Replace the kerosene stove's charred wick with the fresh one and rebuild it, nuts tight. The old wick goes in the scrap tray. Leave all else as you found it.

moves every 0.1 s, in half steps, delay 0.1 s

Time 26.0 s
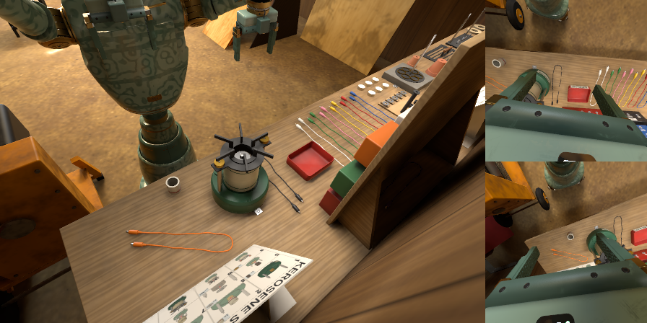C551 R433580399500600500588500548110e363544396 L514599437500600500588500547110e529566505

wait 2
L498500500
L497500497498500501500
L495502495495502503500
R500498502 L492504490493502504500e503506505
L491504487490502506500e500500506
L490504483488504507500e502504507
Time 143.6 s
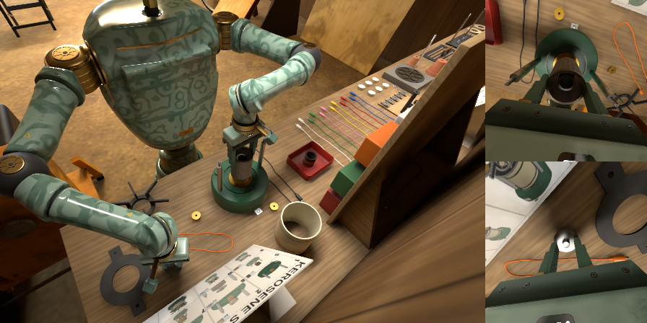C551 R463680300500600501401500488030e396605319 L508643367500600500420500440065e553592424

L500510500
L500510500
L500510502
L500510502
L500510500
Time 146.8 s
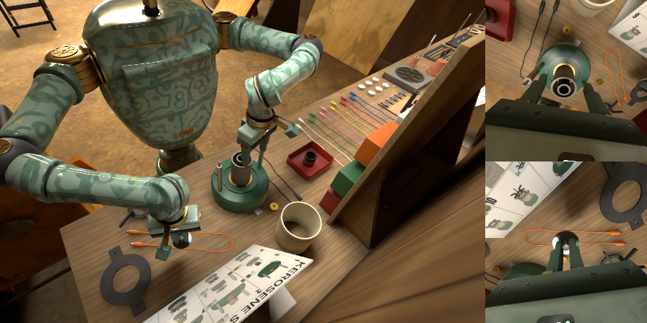C551 R471658312501600500402500479013e398594319 L518635360499600500439500421055e552586424

R544426571500486500500 L583544442498438500482
R543426568500486498500 L582546444499440498500
R544426569500484500500 L583546442499440498500
R545428567502484500500 L581544442499442498500
R545430567502486500500 L568538453499450498500
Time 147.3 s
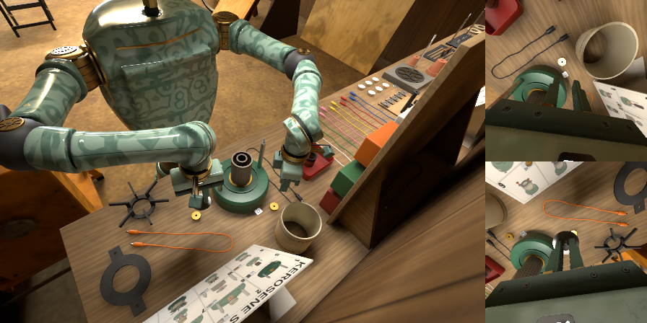C551 R483638330500600499406500465013e409583321 L540647344499600500490500400024e548593418

R544432569500486500500 L550528465499462498500
R549444576500484500500 L527514482499480498500
R555458586500480500500 L510506494
R558482589500480498500
R558500589500482498500
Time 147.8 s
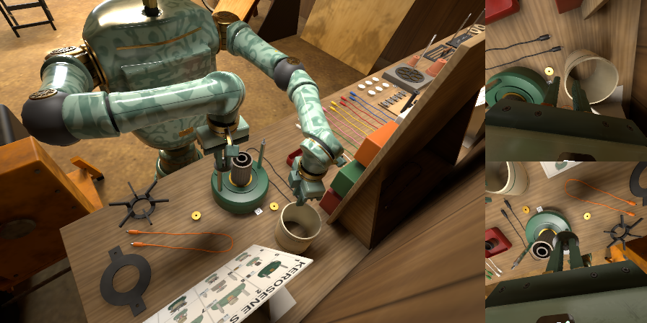C551 R496624350499600499413499451013e425574328 L548652338500600500513500401024e540596410

R553524584500482498500
R546542571500484498500
R529554547500490498500
R514552520500496500500
R501534502
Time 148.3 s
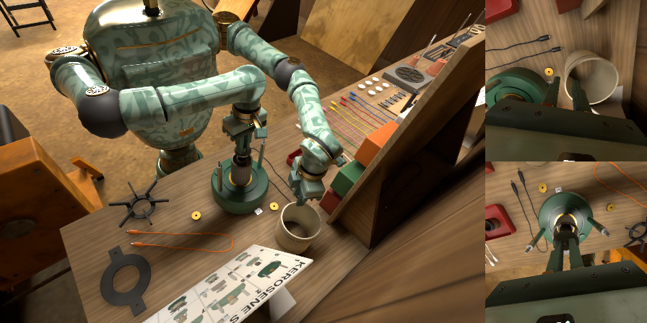C551 R508632367500600500420500440013e441577337 L549652338500600500513500401024e540596410

hold
hold
hold
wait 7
R498500501 L500500502
R497502503 L500506502
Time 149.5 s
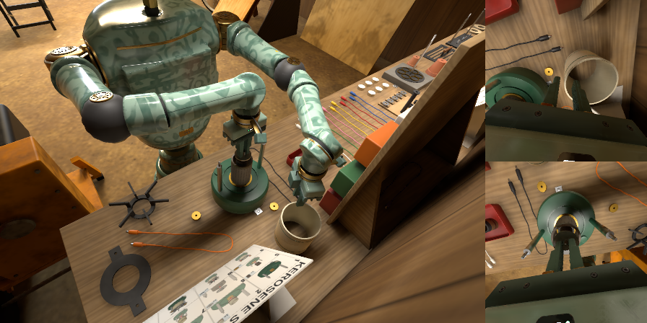C551 R508636367500600500420500440013e442580337 L549652338500600500513500401024e540596410

R497504503 L498510501
R498508501502500500500 L498510501
R498510500 L500510502
R500510500 L500510502
R500510502 L500510502
